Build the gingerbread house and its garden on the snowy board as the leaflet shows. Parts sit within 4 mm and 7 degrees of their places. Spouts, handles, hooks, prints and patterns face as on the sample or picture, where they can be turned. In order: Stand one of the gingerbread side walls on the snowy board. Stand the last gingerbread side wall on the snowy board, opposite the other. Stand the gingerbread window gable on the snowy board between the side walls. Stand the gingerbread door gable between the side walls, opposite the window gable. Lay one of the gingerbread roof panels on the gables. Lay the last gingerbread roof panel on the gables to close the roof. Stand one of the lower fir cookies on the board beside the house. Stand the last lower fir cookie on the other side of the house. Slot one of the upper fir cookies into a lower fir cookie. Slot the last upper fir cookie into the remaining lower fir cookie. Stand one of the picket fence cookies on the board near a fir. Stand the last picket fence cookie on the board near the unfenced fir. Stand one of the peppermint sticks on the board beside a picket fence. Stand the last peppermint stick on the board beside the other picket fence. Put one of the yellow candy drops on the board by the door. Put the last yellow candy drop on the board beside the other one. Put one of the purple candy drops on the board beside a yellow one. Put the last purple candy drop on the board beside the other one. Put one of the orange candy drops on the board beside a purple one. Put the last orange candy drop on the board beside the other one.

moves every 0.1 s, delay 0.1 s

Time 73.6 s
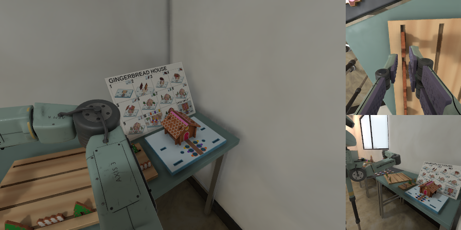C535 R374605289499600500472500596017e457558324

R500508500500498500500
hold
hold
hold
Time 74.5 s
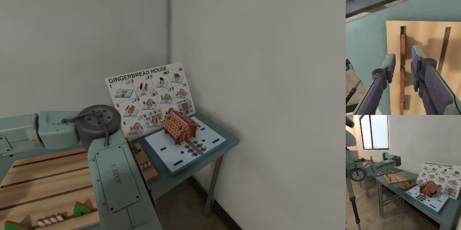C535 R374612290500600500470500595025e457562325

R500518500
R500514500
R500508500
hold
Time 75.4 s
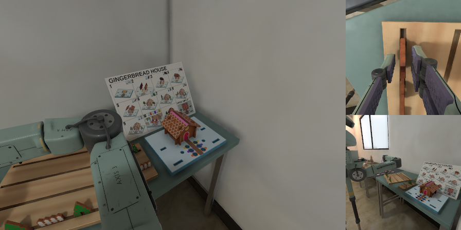C535 R374620290500600500470500595024e457566326

hold
hold
hold
hold
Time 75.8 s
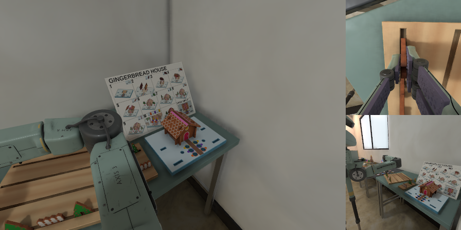C535 R374620290500600500470500595007e457566326

hold
R500496500
R500488500
R502476502
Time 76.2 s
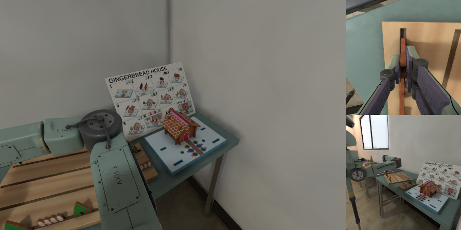C535 R374620290500600500470500595007e457566326

R507463506500499500500
R518461515500498499500
R530470525499497499500
R538484532499497500500
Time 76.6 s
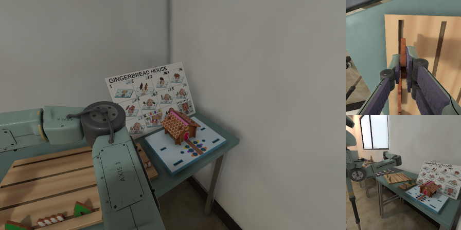C535 R378606293500600500469500595007e461559326

R543494535500497500500
R545501535500497499500
R544504533500497499500e551499508
R545507533500496499500e554494504
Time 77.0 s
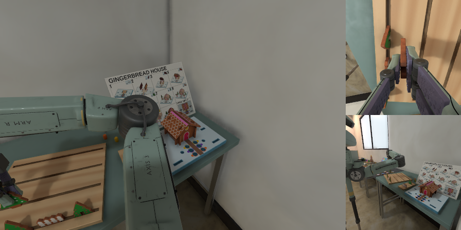C535 R396602307499600500464500593007e481559332

R546508533500496499500e553500502
R546509532500496500500e551507500
R545509530500497500500e549511498
R545508530500497499500e547510495
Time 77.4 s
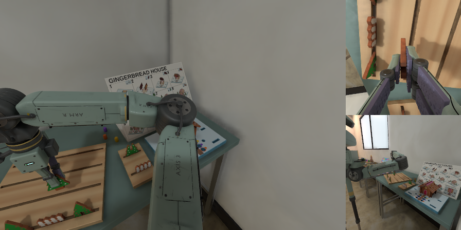C535 R416605321499600499459500591007e505560333

R547508531500496499500e549497488
R547508530500496499500e548495485
R547506530501496500500
R547505530501496500500
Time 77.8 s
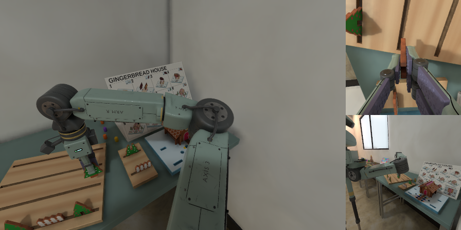C535 R436609334500600499454500589007e526561329

R548504531500497499500
R546502530500497499500
R546500531500497499500e530497481
R547498532500497500500e527489479
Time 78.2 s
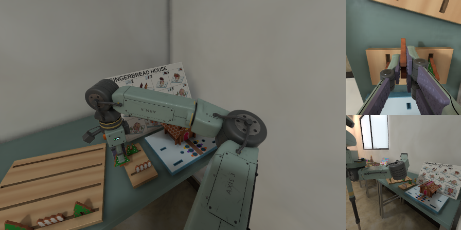C535 R456610347499600500449500586007e542565322

R546497533501497500500
R546497533501497500500
R545499533500497499500
R539502529
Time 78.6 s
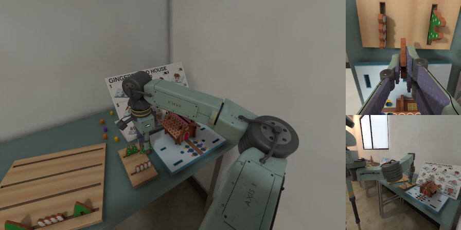C535 R477609361499600500445500584007e553563314

R530508523501499499500
R517511513
R507511506
R501509501500500500500
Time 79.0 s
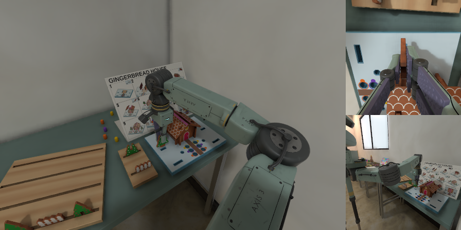C535 R490612371500600500444500583007e557566311

hold
hold
hold
hold
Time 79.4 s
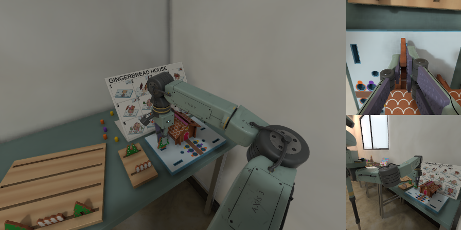C535 R491614371500600500444500583007e557567311

R499502501
R499505501501500500500
R500507500
R500506500
R500506500
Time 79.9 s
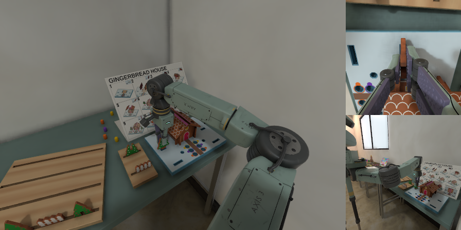C535 R490616371500600501444499583007e557568311

R500507500
R500506500
R500505500
hold
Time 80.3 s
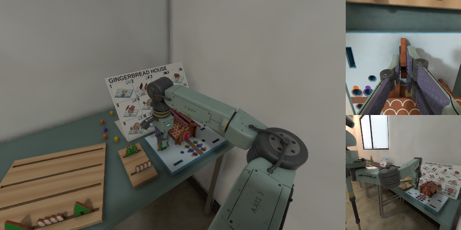C535 R490619371500600501444499583007e557569311

R500501500
hold
hold
R500501500500500500518
hold
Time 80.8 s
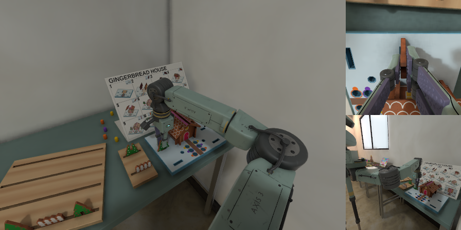C535 R490619371500600501444499583007e557569311

R500500500
hold
hold
hold
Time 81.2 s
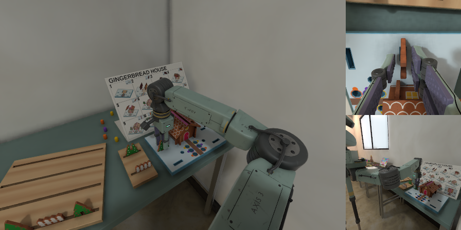C535 R490619371500600501444499583025e557569311

R500497500
R500490500
R500479500
R499469500
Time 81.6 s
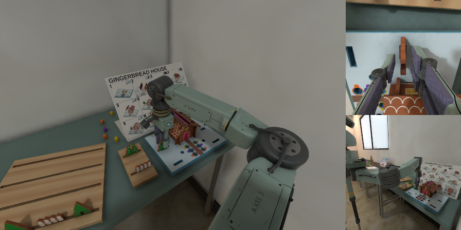C535 R490616371500600501444499583025e557568311

R490468498500501500500
R476478495
R464488493500502500500
R456493492500502500500
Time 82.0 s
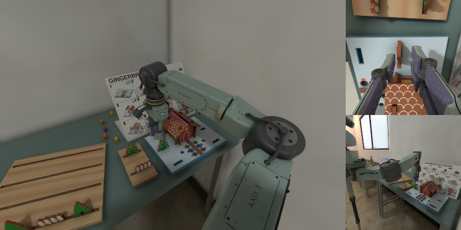C535 R484605370500600501445499583025e554562313

R452495491500502500500
R452497491500503501500
R459501492
R472507494
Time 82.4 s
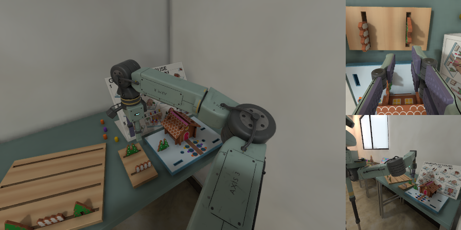C535 R463603366499600501448499585025e542559320

R485511497501501500500
R494511499
R499508500
R500504500
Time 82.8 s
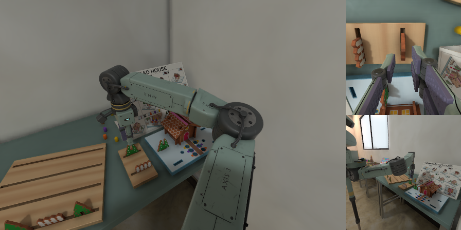C535 R457607365500600502449498586025e537559323

hold
hold
R500505500499499500500
R500511500
R500516501499500500500
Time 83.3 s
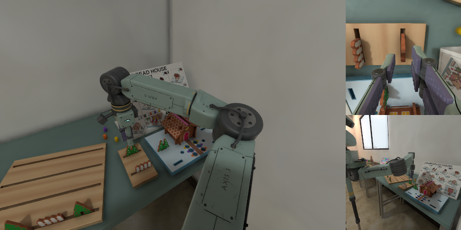C535 R457609365499600501448499586025e537560324

R500518500
R500518500
R500518500
R500513500
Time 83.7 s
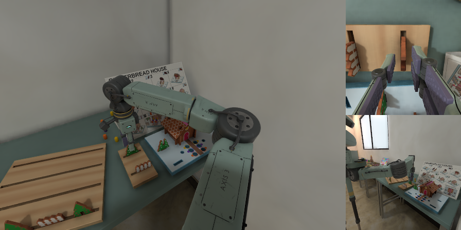C535 R457616365499600500448500586025e538564324

R500508500
hold
R500501500
hold
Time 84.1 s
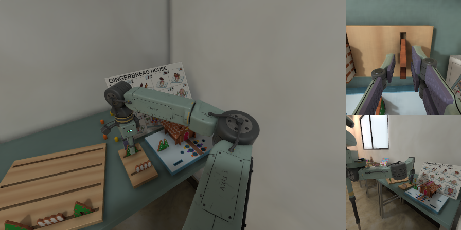C535 R457620365499600500448499586025e538566324

hold
R500500500500500500475
hold
hold
hold
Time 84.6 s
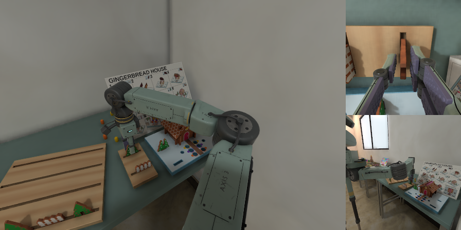C535 R457620365499600500448499586018e538566324

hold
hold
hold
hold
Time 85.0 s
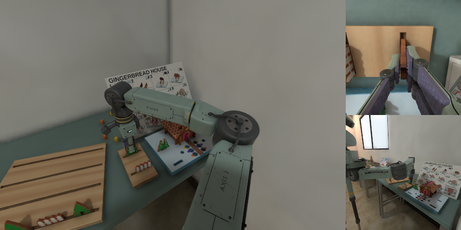C535 R457620365499600500448499586007e538566324

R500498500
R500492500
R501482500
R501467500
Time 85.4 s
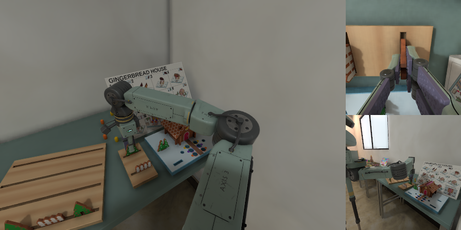C535 R457619365499600500448499586007e538565324

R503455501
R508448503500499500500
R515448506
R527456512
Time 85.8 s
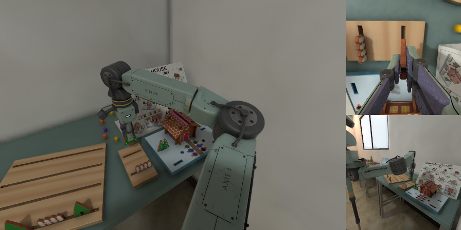C535 R459601366499600501448499585008e537557322

R537467517
R545481521499499499500
R549491525
R549497527500499500500
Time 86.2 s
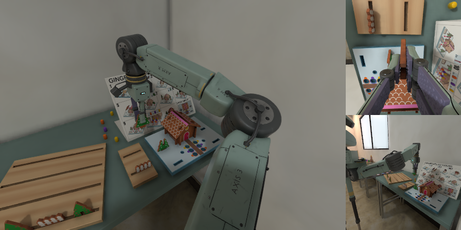C535 R474586372499600500447500585007e542551318

R550498528
R549499528501499499500e508497493
R548499528e504491493
R549498528e501494497
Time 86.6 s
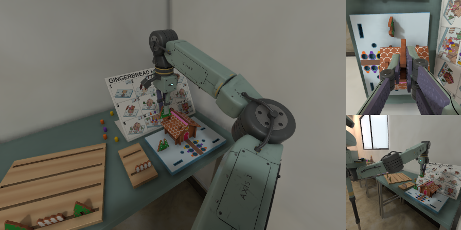C535 R496585384499600499446500584007e546552315

R551499528501499500500e500498500
R551501526e498502504
R549504524501499499500
R548514521
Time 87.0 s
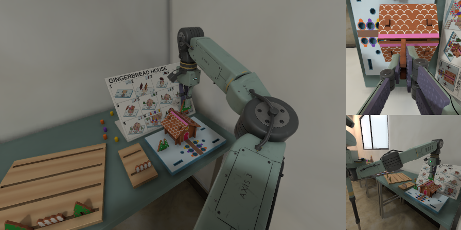C535 R517584395498600500445500583007e546551315

R543526518
R532540513500499499500
R521548508
R511550505
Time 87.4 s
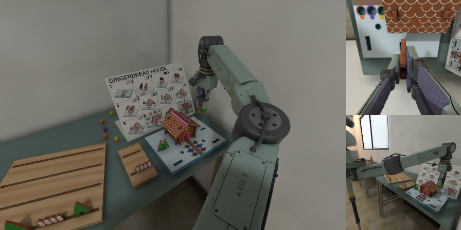C535 R536594403499600499444500583007e547557317

R505544502
R502530501
R500519500
R499508500
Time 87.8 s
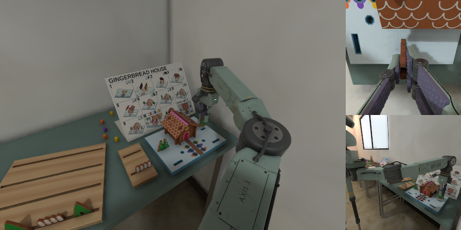C535 R539613404500600499444500583007e551566316

hold
hold
R500502500
R500504500
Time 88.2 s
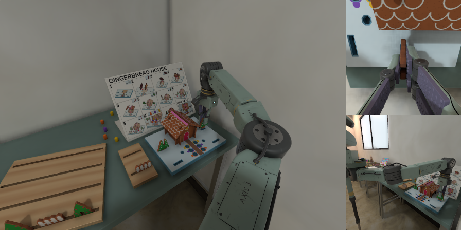C535 R539615404500600500444500583007e551567316

R501506500
R500506500
R500507500
R500506500
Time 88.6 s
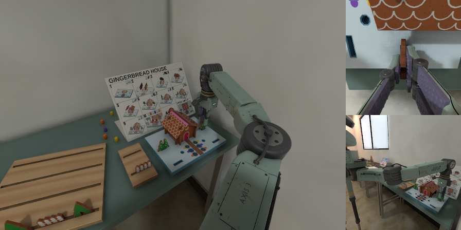C535 R539617404500600500444500583007e552568316

R500505500
R500504500
R500503500
hold
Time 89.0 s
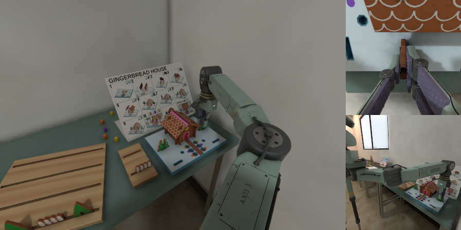C535 R539619404500600500444500583007e552569316

hold
R500501500500499500518
hold
hold
hold
